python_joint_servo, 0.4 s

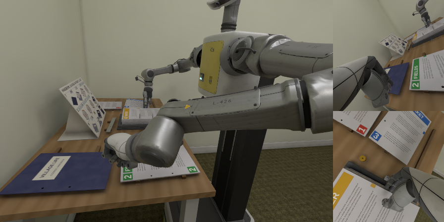R joints -10 79 -6 110 -98 76 -68, 389 -412 834, 8 71 -70, -7 -69 -72, 29, tips 15 32 134, 26 77 136, 7 77 136, -11 43 71. L joints 15 88 -40 126 104 -14 -35, 508 324 872, 23 -29 -93, -57 73 -37, 0, tips 22 -47 87, 19 -51 134, 6 -47 80, -11 -43 72. Torso joints 709. Base. Camera 458 752 1180, -18 -93 -31, -98 17 6
right.servo_j([-0.171, 1.374, -0.110, 1.919, -1.706, 1.318, -1.180])
right.gripper.move(0.029)
right.move_thumb(0.015, 0.032, 0.134)
right.move_index(0.026, 0.077, 0.136)
right.move_middle(0.007, 0.077, 0.136)
right.move_ring(-0.011, 0.043, 0.071)
left.servo_j([0.268, 1.533, -0.704, 2.193, 1.819, -0.238, -0.607])
left.gripper.move(0.000)
left.move_thumb(0.022, -0.047, 0.087)
left.move_index(0.019, -0.051, 0.134)
left.move_middle(0.006, -0.047, 0.080)
left.move_ring(-0.011, -0.043, 0.072)
torso.move(0.709)
base.move(0.000, 0.000, 0.000)

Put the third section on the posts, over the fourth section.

right.servo_j([-0.137, 1.460, -0.090, 1.970, -1.700, 1.385, -1.105])
right.gripper.move(0.026)
right.move_thumb(0.015, 0.031, 0.134)
right.move_index(0.026, 0.074, 0.136)
right.move_middle(0.007, 0.073, 0.136)
right.move_ring(-0.011, 0.044, 0.071)
left.servo_j([0.267, 1.533, -0.703, 2.193, 1.821, -0.238, -0.608])
left.move_thumb(0.022, -0.048, 0.086)
left.move_index(0.019, -0.052, 0.134)
left.move_middle(0.006, -0.046, 0.081)
left.move_ring(-0.011, -0.043, 0.071)
